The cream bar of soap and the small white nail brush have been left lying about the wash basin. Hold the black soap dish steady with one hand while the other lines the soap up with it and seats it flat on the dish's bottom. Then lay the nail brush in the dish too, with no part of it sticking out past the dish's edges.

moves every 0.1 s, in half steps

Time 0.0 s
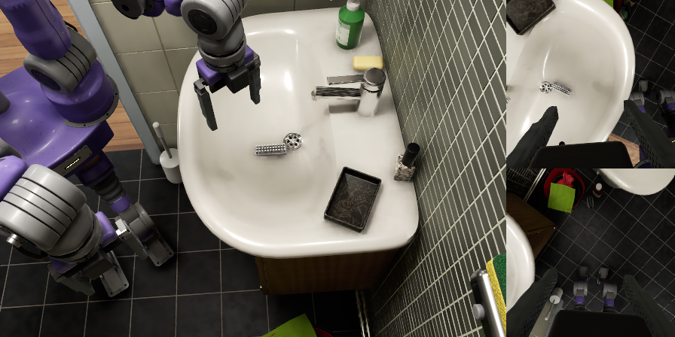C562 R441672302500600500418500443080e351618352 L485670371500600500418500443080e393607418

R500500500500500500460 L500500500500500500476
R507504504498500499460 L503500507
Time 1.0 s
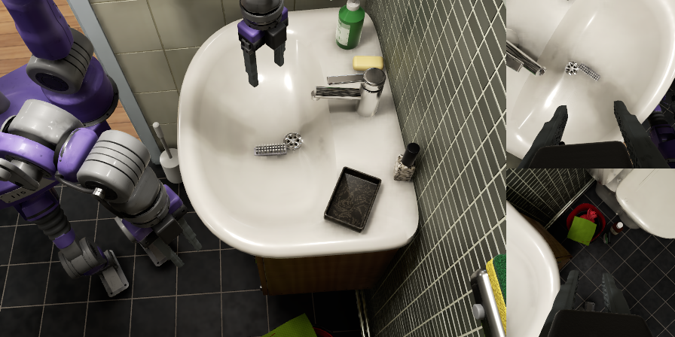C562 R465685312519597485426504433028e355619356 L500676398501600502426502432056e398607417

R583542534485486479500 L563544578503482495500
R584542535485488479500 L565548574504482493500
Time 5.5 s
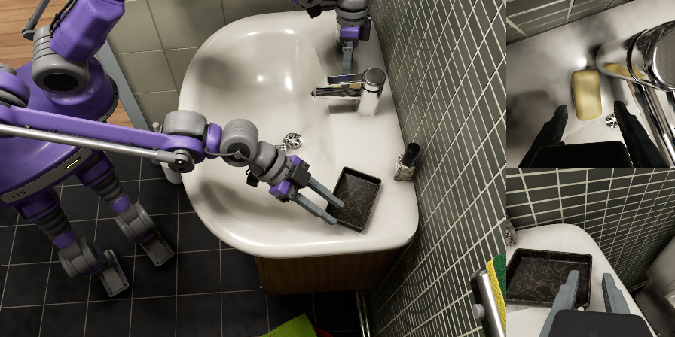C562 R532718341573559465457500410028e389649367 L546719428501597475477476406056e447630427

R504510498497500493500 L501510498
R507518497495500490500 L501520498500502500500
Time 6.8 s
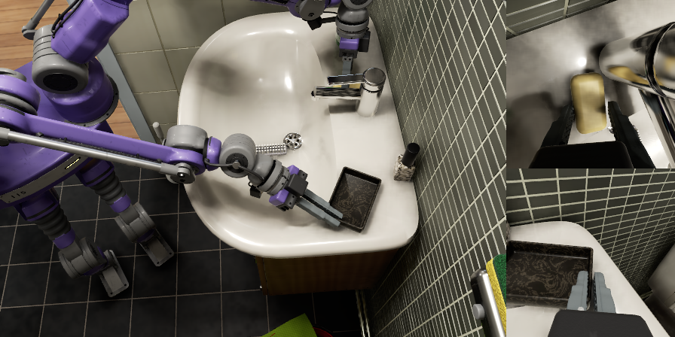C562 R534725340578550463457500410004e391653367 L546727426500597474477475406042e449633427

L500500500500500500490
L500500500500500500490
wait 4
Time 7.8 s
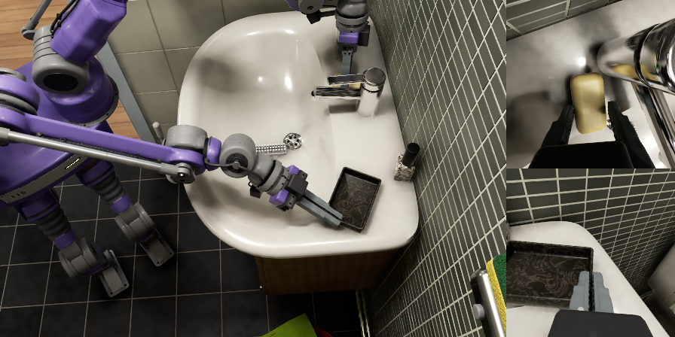C562 R534725340578550463457500410003e391653367 L545722427501597475478475406041e448631427

L478424510498492499500
L470412510497488501500
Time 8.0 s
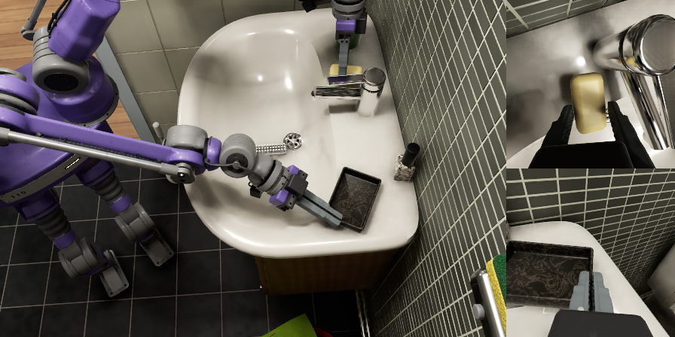C562 R534725340578550463457500410003e391653367 L542713428502597474481475405041e444628427

L465406504497484501500
L464404494497480501500
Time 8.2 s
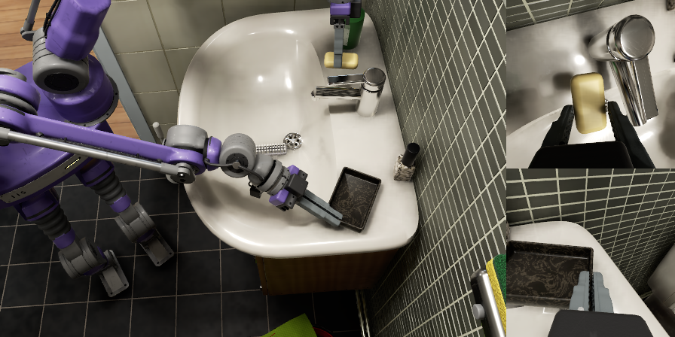C562 R534725340578550463457500410003e391654367 L538702429503596473487474404041e438623427

L463410480497474501500
L466422468496470500500
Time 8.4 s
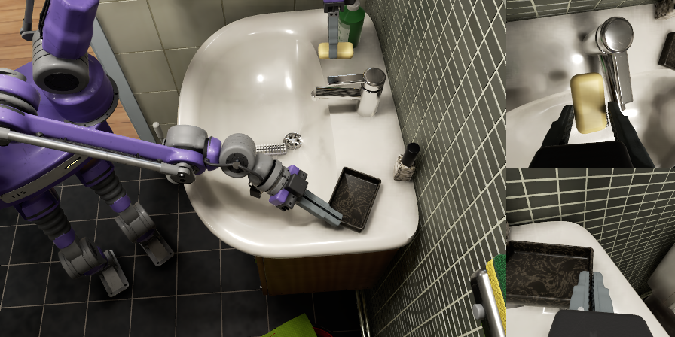C562 R534725340578550463457500410003e391654367 L534693426506596473497473404041e431618425

L470440449496468500500
L477460434496466500500
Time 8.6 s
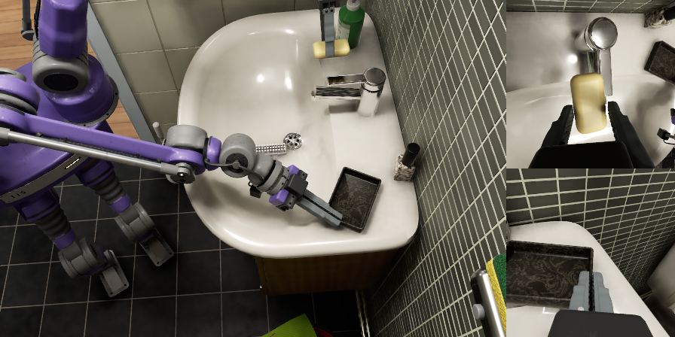C562 R534725340578550463457500410003e391654367 L532688422509596472506472404041e425615423

L487482422496464500500
L494500417497462498500
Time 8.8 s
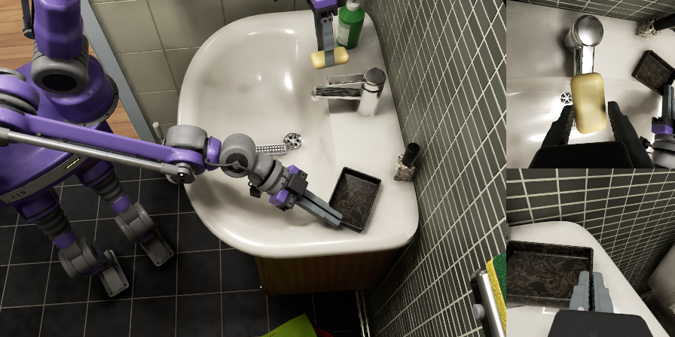C562 R534725340578550463457500410003e391654367 L530686411514595473522470407041e420613421

L500516411497462498500
L505528407497464498500
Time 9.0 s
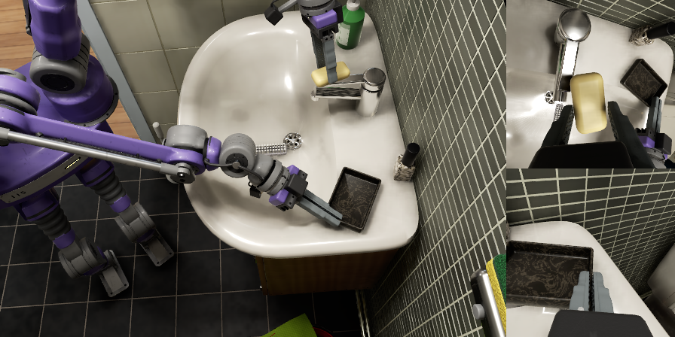C562 R534725340578550463457500410003e391653367 L530688402518595474535469411041e417612418

L510536406497464498500
L515542406497464498500
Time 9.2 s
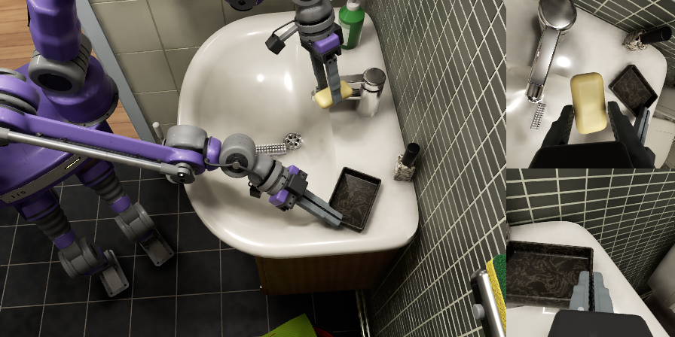C562 R534725340578550463457500410003e391653367 L532692391522594476546468417041e416612416

L518546408497464498500
L520550409497464498500
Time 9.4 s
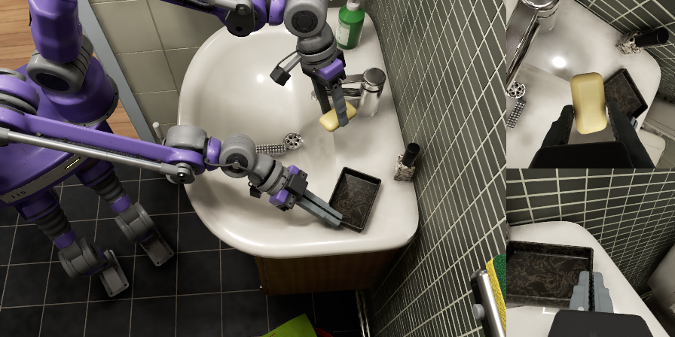C562 R534725340578550463457500410003e391653367 L533696384525594477554467422041e418613414

L522550413498464499500
L524550414498464499500
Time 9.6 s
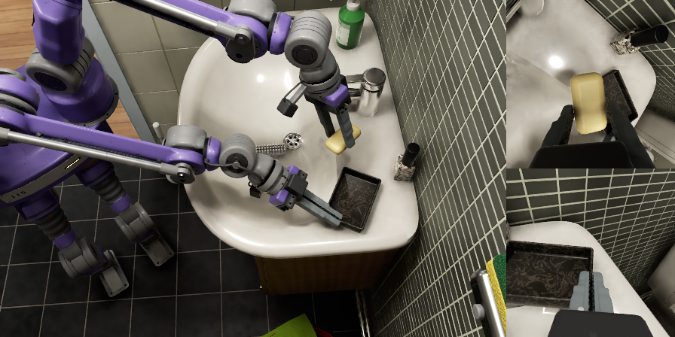C562 R534725340578550463457500410003e391653367 L536703372529594481566466433041e421615411

L526552415498464499500
L529552417498464499500
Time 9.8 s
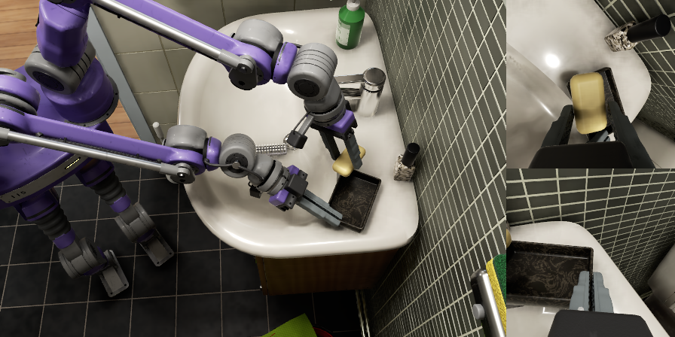C562 R534725340578550463457500410003e391653367 L538707365531594484572466440041e425618407

L528548426497466498500
L525540436498470496500
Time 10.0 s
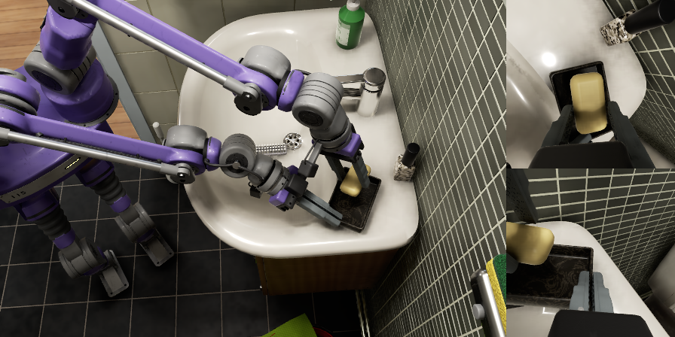C562 R534725340578550463457500410003e391653367 L542714355534593488580465452041e430622402

L518528455499478497500
L510518471500486500500
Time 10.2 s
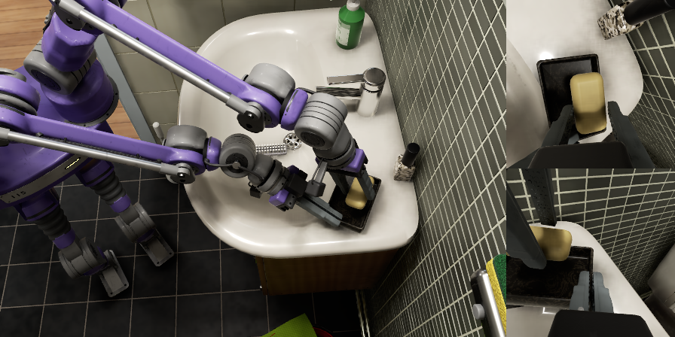C562 R534725340578550463457500410003e391653367 L544716351536593490583464457041e433625399

L505508489
hold
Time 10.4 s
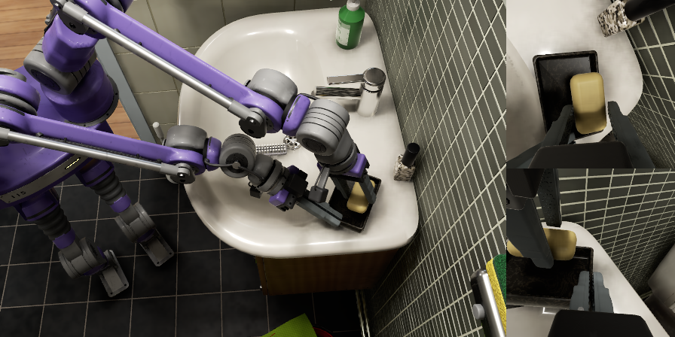C562 R534725340578550463457500410003e391653367 L544717350535593491584464459041e434626398

L500498500
hold
L500500500
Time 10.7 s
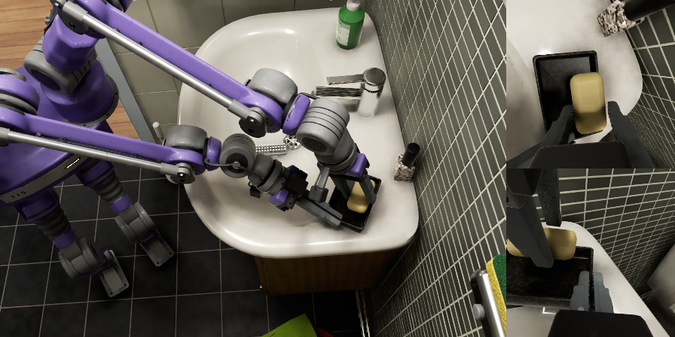C562 R534725340578550463457500410003e391653367 L544717350535593491584464459041e434626398

L502506501
L502514501
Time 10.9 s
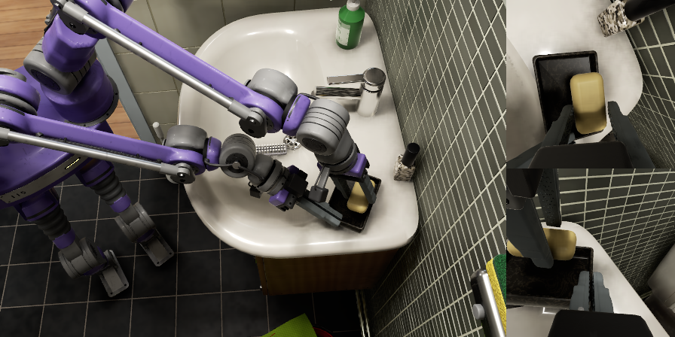C562 R534725340578550463457500410003e391653367 L544718350535593491584464459041e434626398

L502522501
L502528501
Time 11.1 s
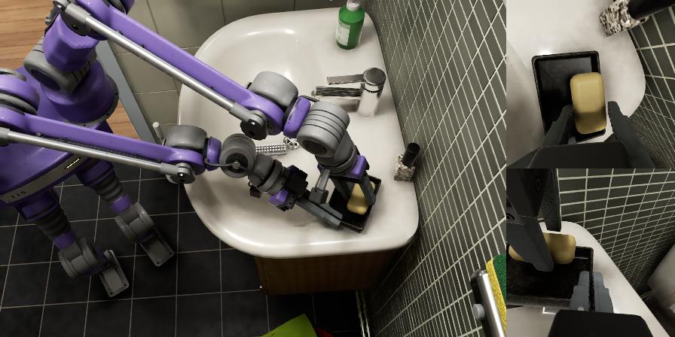C562 R534725340578550463457500410003e391653367 L545720350535593491584464459041e435627398

L500528500
L500524500
